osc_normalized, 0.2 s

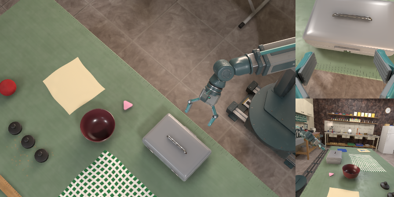R 623 -214 141, 76 14 -64, 19 -98 0, 95. Camera 1193 124 1877, -26 -29 -92, -70 72 -3

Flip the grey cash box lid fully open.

[0.061, 0.001, -0.198, 0.013, -0.056, -0.143, -0.77]
